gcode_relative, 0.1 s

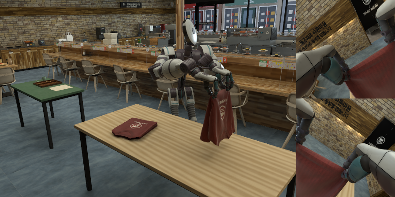R 1046 -119 439, 23 21 -95, 71 63 31, 0, tips 21 43 154, 30 62 155, 3 60 154. L 912 31 438, 23 21 -95, -72 -62 -31, 3, tips 22 -41 154, 30 -63 155, 7 -65 155. Base. Camera 2468 -740 909, -94 13 -30, 15 99 -4

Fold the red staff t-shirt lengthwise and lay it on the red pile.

T2 G91 G1 X0.0 Y0.0 Z0.0 A0.0 B0.0 C0.0 S0.0
M100 (base) 0.0 1.0 -0.4
